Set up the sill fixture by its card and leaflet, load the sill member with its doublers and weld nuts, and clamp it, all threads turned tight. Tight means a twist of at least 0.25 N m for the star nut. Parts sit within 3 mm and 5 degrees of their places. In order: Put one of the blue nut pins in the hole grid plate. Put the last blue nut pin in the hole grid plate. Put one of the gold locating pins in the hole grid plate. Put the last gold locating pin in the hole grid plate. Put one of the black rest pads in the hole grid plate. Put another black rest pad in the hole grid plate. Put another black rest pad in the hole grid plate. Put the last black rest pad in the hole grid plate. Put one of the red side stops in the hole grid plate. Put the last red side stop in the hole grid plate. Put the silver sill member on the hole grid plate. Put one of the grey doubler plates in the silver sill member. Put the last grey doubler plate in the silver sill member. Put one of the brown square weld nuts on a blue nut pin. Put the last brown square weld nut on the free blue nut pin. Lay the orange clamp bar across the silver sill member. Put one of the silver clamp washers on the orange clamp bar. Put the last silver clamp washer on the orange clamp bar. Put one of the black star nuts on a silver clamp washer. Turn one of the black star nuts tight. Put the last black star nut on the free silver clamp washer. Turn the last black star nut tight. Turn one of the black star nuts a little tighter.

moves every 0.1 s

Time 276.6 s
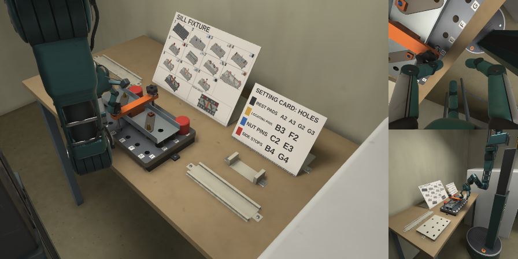C542 R433655446501600500438500422053t500469651i532518652m469518652e445629379

R488501527501495501500
R503502526500495500500t500494501
R517501521500496500500t500493501
R526500510500496501500t500492501
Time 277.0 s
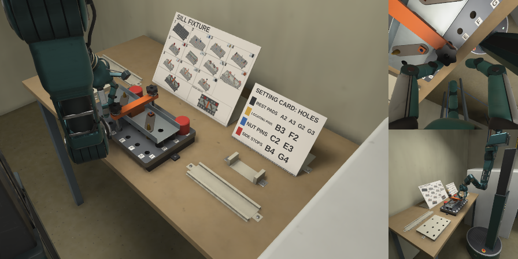C542 R434655455500600500443500418054t500467652i532518652m469518652e443628385

R529500498501497501500t500493501
R524501486500497500500t500495501
R516501477500497499500
R503501475500497499500t500502500
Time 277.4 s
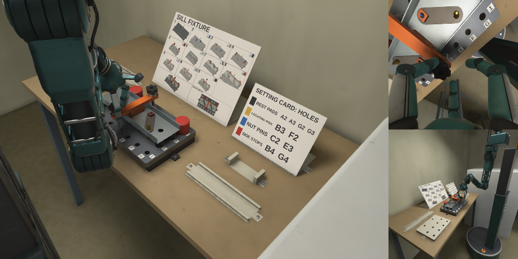C542 R442656449500600500447500415060t500458653i532518652m469518652e447629379

R491501478500497500500t500504500
R482501487500497500500t500506499
R477501497500496501500t500508499
R474500509500495501500t500508499
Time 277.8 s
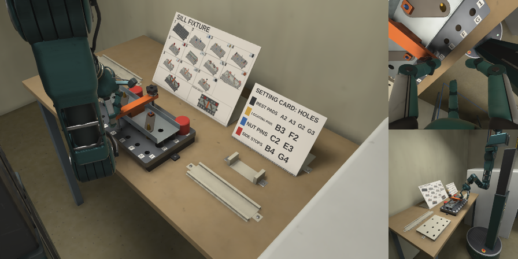C542 R437656443500600500450500413055t500466652i532518652m469518652e448630374

R475500519501494501500
R486500526500495500500
R499501528500496500500t500494501
R515501522500496501500t500493501
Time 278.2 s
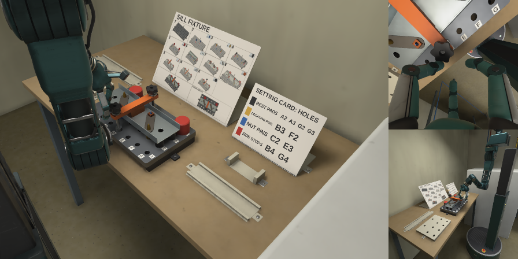C542 R432656452501600500456500410053t500469651i532518652m469518652e445629381

R525501513500496501500t500492501
R528500500500497500500t500493501
R526500489500497500500t500495501
R517501479500497500500
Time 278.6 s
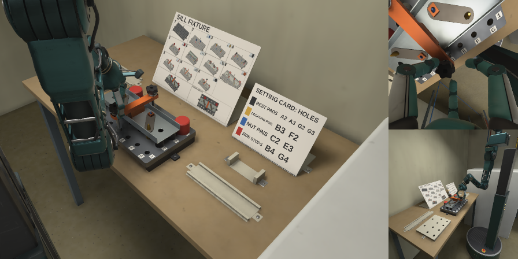C542 R443656451500600500461499408059t500459653i532518652m469518652e447629380

R507501475500497500500t500502500
R493501478500497500500t500505499
R483500486501497500500t500505499
R477501496500496500500t500506499
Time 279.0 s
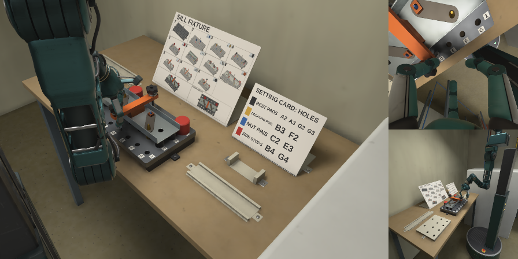C542 R441656443501600500464500407058t500462652i532518652m469518652e449630371

R474500507500495501500t500506499
R476500517500495500500
R483501523500496500500t500496502
R498502526500496500500t500493502
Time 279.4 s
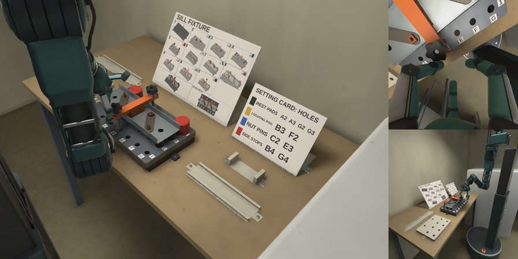C542 R432656448501600500469500405053t500469651i532518652m469518652e447630376

R513501524500496501500t500492502
R524501515500496501500t500492502
R528501505500497500500t500493502
R526501492500497500500
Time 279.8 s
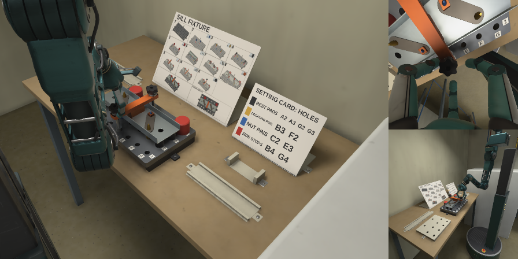C542 R441656453500600500475500403059t500459654i532518652m469518652e447629379

R520500482500497500500
R507500476501497500500t500503499
R495500478501497499500t500504499
R485501484500497500500
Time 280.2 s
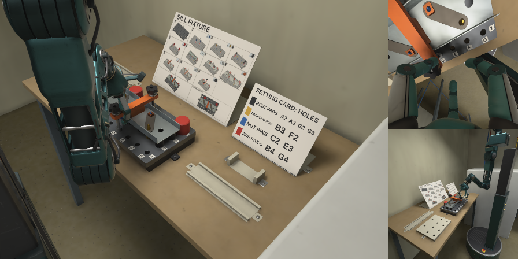C542 R445656444501600500478501402060t500458654i532518652m469518652e449630370

R478499491499496501500t500508498
R476491493t500508498
R479484497t500503499
R492487513
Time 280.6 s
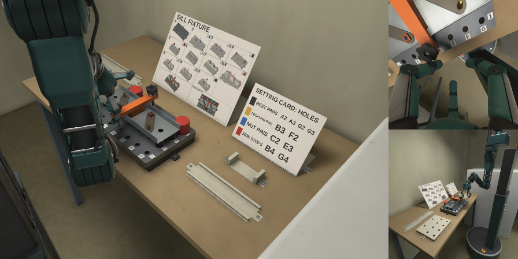C542 R437652442500600500481500402054t500467652i532518652m469518652e449630370

R505494529t500498500
R513498538t500497501
R513499537
R507500524
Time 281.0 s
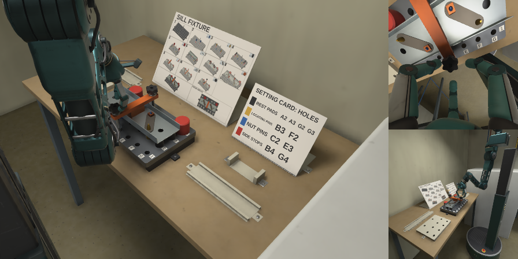C542 R442651456499600499482499402056t500464652i532518652m469518652e447629383

hold
hold
hold
hold
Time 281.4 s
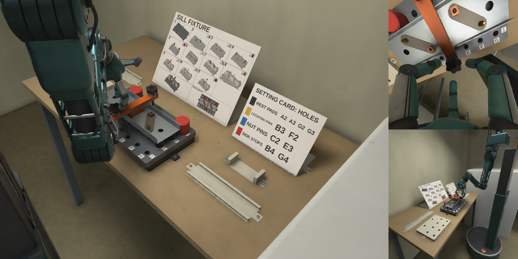C542 R441651457500600500482500402056t500464653i532518652m469518652e447629385

hold
R501506501500515500500t500505500i496498500m504498500
R500511500500529500500
R500514499501535499500i496498500
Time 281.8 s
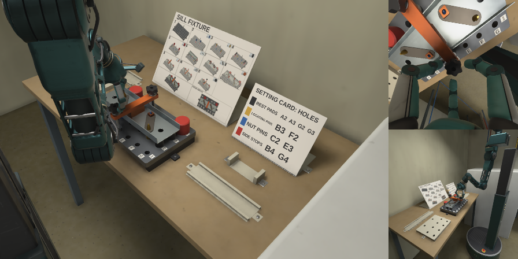C542 R442654457499600500457499410049t500468653i529517652m472516652e446629385

R501512499501533499500t500504499i495497499m504497499
R501508500501521500500t500501500i499499500m501500500
R500503501500508500500
R500501500
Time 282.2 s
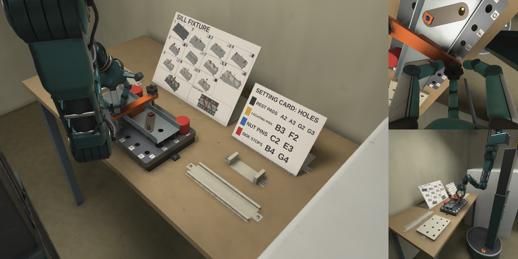C542 R442657457500600500435500424045t500469652i527516652m473515652e445628386

Rt500499500
hold
hold
R500500499
R500500499
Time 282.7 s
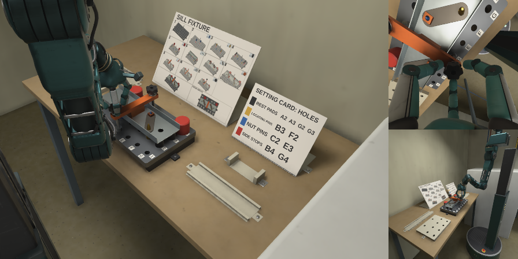C542 R442656457500600500436500424046t500469652i527516652m473515652e445628386

hold
hold
R500501500500502500500t500505500i496497500m504498500
R500501500500503500500t500510500i491495500m508495500
R500500500500503500500t500506498i493496498m507496498
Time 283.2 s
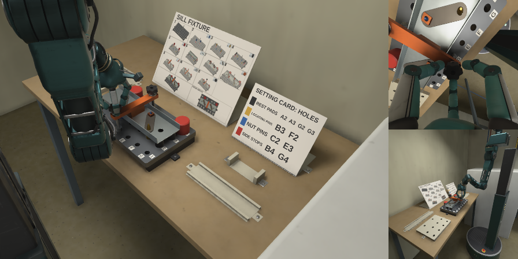C542 R442657457500600500434500425042t500471652i526515652m475515652e445628386

R500500500500503500500t500501500i499500500m501500500
R500500500500504500500t500499500i498499500m499500500
R500500500500507500500t500506499i493496498m507496498
R500500499500520500500t500512496i486492494m514492494
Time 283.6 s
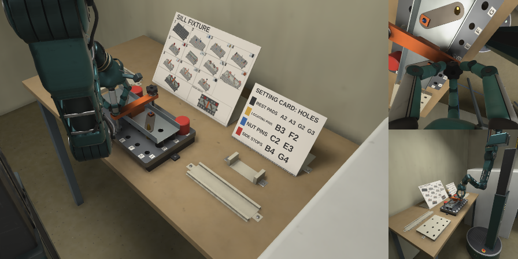C542 R442656456500600500429500429032t500475652i520511652m479512652e445628387

R500501500500531500500t500516493i482489490m519489490
R500500500500525500500t500516493i482489490m519489490
R500500500500512500500t500511495i486492493m514492493
R500500500500502500500t500503499i495497498m505497498
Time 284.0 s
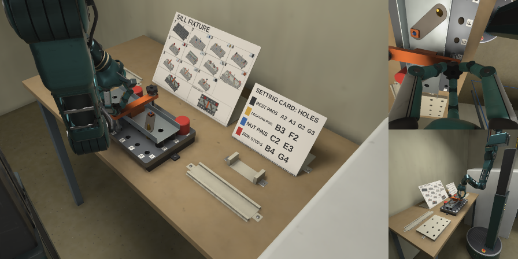C542 R442657456500600500411500455028t500478651i518511651m480511651e443627391

R500500500500498500500t500499500i501500500m499501500
R500500500500497500500t500498500i501501500m498501500
R500500500500496500500t500498500i502501500m498501500
R500500500500489500500t500497500i502501500m498501500
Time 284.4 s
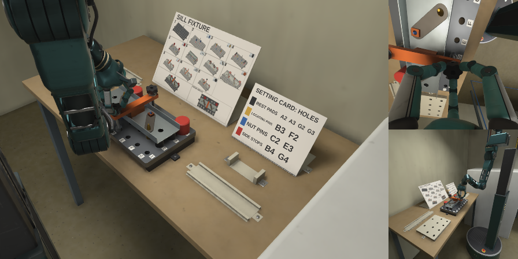C542 R442656457500600500412500452032t500475652i520512652m478513651e443627391

R500501500500480500500t500495500i506503500m496502500
R501501499499465500500m496502501
R501501499499451500500t500496501i505503501m496502501
R501500500500444500500
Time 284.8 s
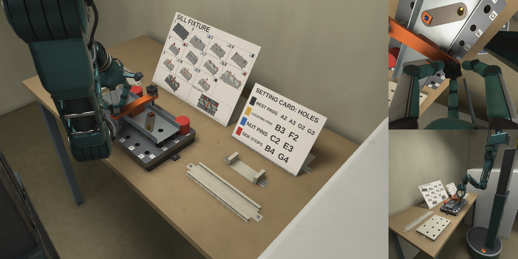C542 R442657456500600499444499417043t500470652i525515652m474515652e446629385

R500500500501447500500t500502501i499499501m502499501
R500500500501467500500t500505500i496498500m504498500
Rt500506500
R500501500500501501500t500506500i495497500m505497500
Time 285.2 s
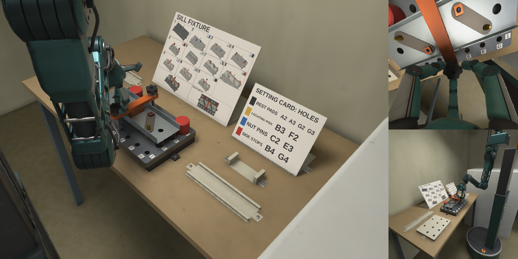C542 R442656456501600500490500400037t500474653i523514652m477514653e448629381

R500501500500504501500t500505500i496498500m505497500
R500501500500505500500t500501500i498499500m502499500
R500501499500507500500t500508496i491495495m509495495
R501501499500520500500t500515493i483490491m517490490
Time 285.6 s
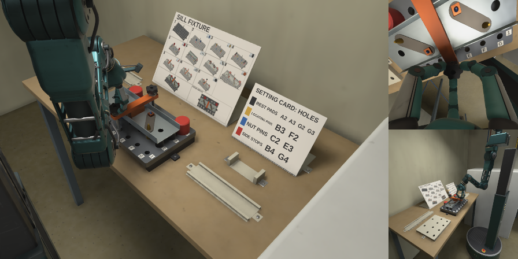C542 R442656457500600500483500401031t500476653i521512652m480512653e448629381

R501501499500534500500m516491491
R500500500500542500500t500515493i484491492m517490491
R500499500500543500500t500519491i480488489m521488488
R500499499500543500500t500516493i484490491m517490491
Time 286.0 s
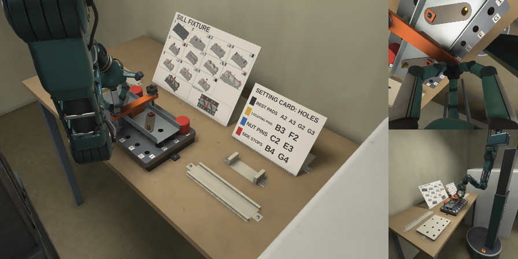C542 R442657457500600500435500424028t500477652i519511651m481511651e445628386

R500499500500540500500i483490491m518489490
R500499500500527499500m518489490
R500499500500512499500t500512495i487492494m514492493
R500499499500502500500t500504498i495497498m505497498
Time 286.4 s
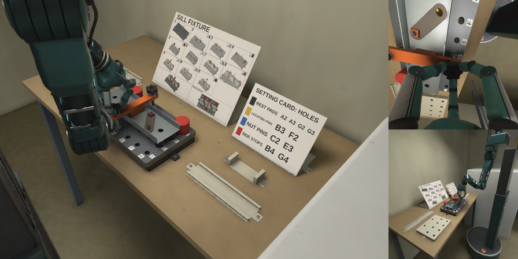C542 R442657457500600500410501456028t500477652i519511651m481511651e443627391

R501499499500498501500t500499500i501500500m499500500
R501499500500496500500t500499500m499501500
R500500500500495500500t500498500i502501500m499501500
R500500500500489500500t500498500m499501500
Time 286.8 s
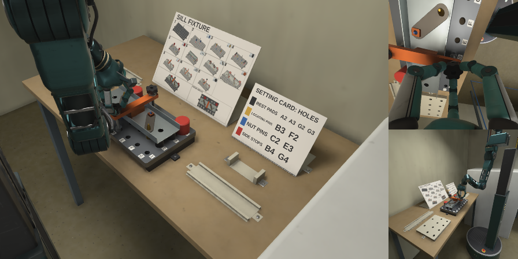C542 R442656457500600501412500452032t500475652i521512652m479512652e443627391

R500501499499481500500t500494500i505503500m496502500
R500501499499465500500m495503500
R500501500500451500500i505503500
R501500500500444500500t500498500
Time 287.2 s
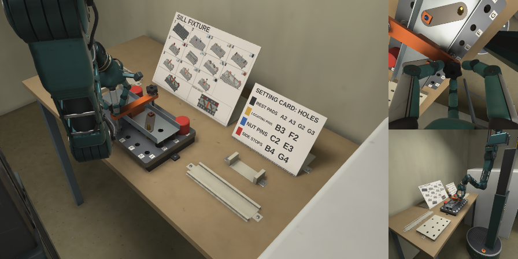C542 R442657456500600499444499417043t500470652i525515652m474515652e446629385

R501500500500446500500t500502500i499499500m502499500
R501500500501467501500t500504500i494496500m504498500
Ri492495500
R500501500500501500500t500504500i497498500m504498500
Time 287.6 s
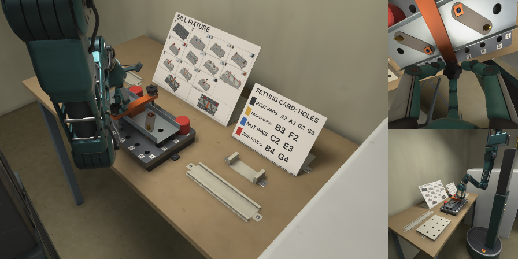C542 R442656457500600500490500400036t500473652i522513652m477513652e448629381

R499501500500504500500t500504500i497498500m504498500
R499501500500505500500t500504500i501500500
R500501499500508500500t500501500i499500500m501500500
R500501499500520500500t500508497i488493495m511494495
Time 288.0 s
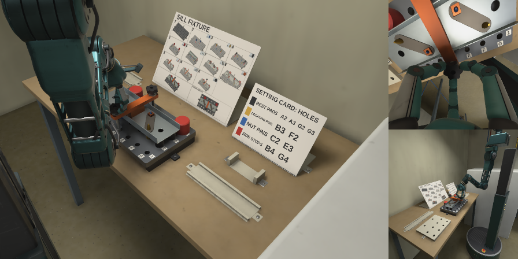C542 R442656457500600500483500401033t500475653i521512652m479512652e448629381

R500501500500534500500t500517492i478487488m521488489
R500500500500541500500t500519491i477487487m522487487
R500500500500543500500t500516493i481489489m518490490
R500500500500543500500t500517492i480488488m519489489
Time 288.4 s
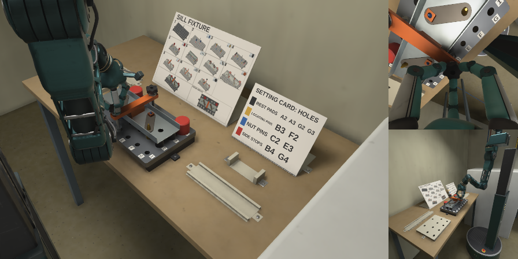C542 R442657456500600500435500424029t500476652i519511651m481511651e445628386

R500499500500541500500t500519491i477487486m522487487
R500499500500526499500t500521490i475485484m525486485
R501499500500510499500t500522489i474484483m526485484
R501499500500502500500
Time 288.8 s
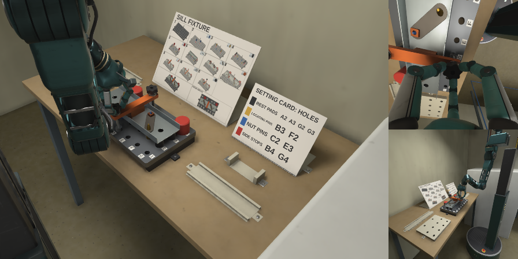C542 R442657456500600500411500454029t500476652i519511651m481511651e443627391

hold
Rt500517492i480488488m520488488
R501499500500499500500t500506498i493496497m507496497
R501499500500498500500t500499500i501500500m499500500
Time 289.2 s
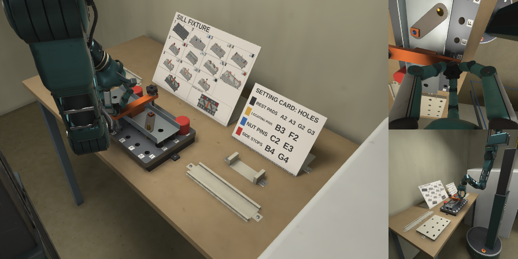C542 R442657457500600500412500452030t500476652i520511652m480512652e443627391

R501499500500497500500t500499500
R500500500500497500500t500498500i501501500m499501500
R500500500500495500500t500498500i501501500m499501500
R500501500500493500500t500495500i505503500m496502500
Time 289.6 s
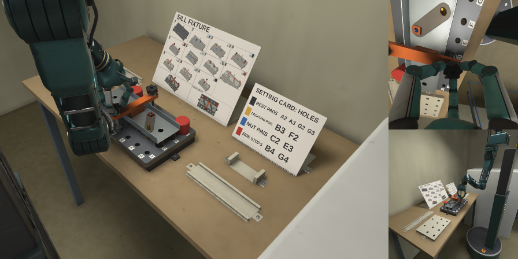C542 R442656457500600500414500448034t500474652i521512652m478513652e443627390

R500502500500491500500i505503500m495503500
R500502500500490500500i505503500
R500501500500493500500
R501501500500497500500t500499500
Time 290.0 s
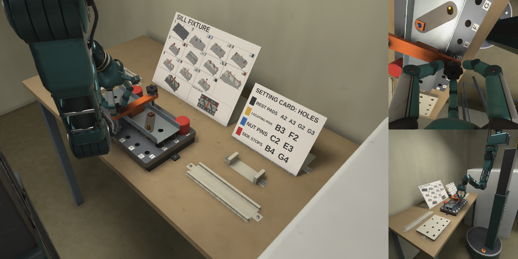C542 R442657457500600500421500438045t500470652i526515652m473515652e444628388

hold
R500501500
Rt500502500i498499500m502499500
R500500499500501500500t500508500i494496500m507496500
R500500499500503500500t500502500i498499500m503499500
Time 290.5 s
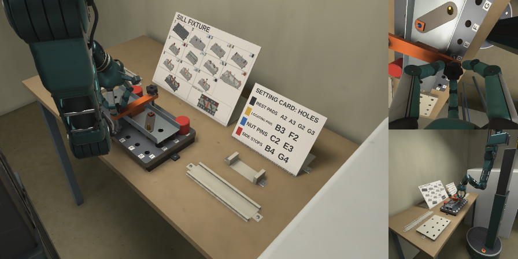C542 R442657457500600500421500438038t500473652i524514652m476514652e444628388

R500501500500504500500t500509497i488493495m512493495
R500501501500504500500t500502500i498499500m502499500
R500500500500504500500t500503501i498499501m500500501
R500500500500505500500t500501500i498499500m504498499
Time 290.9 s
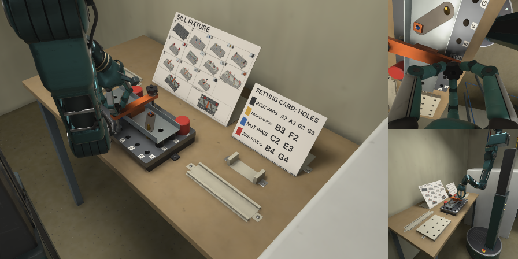C542 R442657457500600500418500443032t500476652i521512652m479512652e444628389

R500500500500509500500t500511495i485492493m516491492
R500500500500512500500t500514493i482489490m520488489
R500500500500510500500t500514493i482490490m520489489
R500500500500506500500t500511495i485492492m516491492
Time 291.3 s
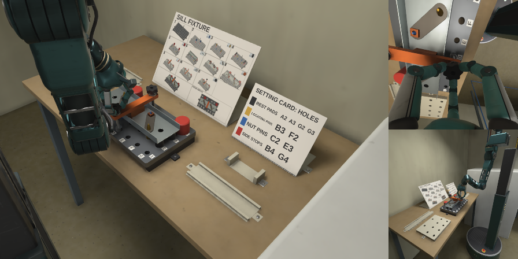C542 R442657457500600500411500454029t500477651i519511651m480511651e443627391

R500500500500502500500t500504499i495497498m505497498
R500500500500499500500t500499500i501500500m499500500
Rt500498500i501501500m498501500
R500500500500499500500t500498500i502501500m498501500
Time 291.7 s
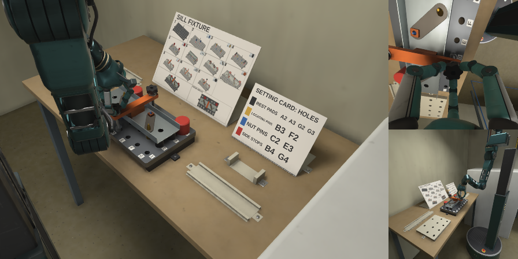C542 R442657457500600500411500454033t500475651i521512651m478513652e443627391

R500500500500499500500t500498500i502501500m498501500
Rt500496500i503502500m497502500
R500501500500499500500t500497500
R500501500500497500500t500497500i503502500
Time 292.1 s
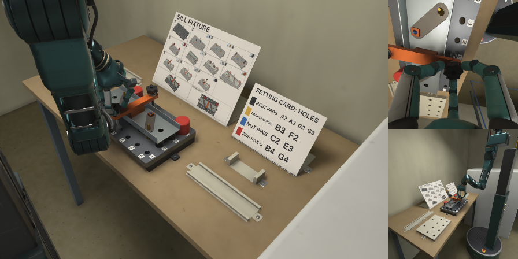C542 R442657457500600500412500452040t500471652i524514651m476514652e443627391

R500501499500491500500t500498501i503502501m498501501
R501500499500481500500t500498501m498501501
R501500500500465500500i502501501
R500500500500451500500t500499500
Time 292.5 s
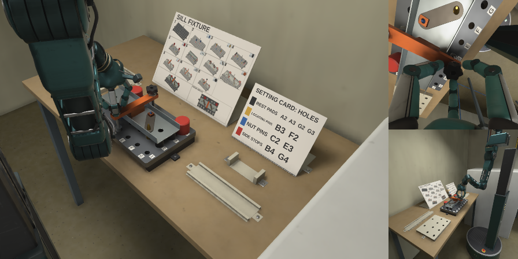C542 R442657457500600500436500423044t500469652i526515652m474515652e445628387

R500501499500444500500
R501501500500446500500t500503500i498499500m502499500
R501500501500467501500t500505500i496498500m504498500
R500500501500489501500
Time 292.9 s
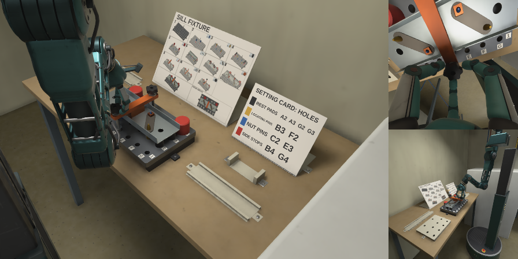C542 R442657457500600500490500400039t500473652i524514652m476514652e448629381

R500501500500502500500t500505500i496498500m504498500
R500501499500504500500t500505500i496498500m504498500
R500500499500504500500i496498500m501500500
R500500499500507500500t500506498i492496497m508495497
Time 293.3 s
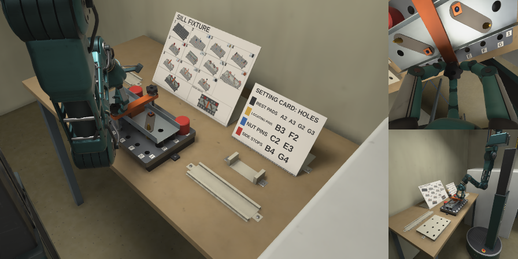C542 R442657457500600500485500401034t500475653i521512653m478513653e448629381

R500501499500521500500t500512494i485491492m516491492
R500501499500535500500t500518491i478488487m523487487
R500500500500542500500t500520490i477487486m524486486
R500500500501543500500t500523488i474485483m527484483
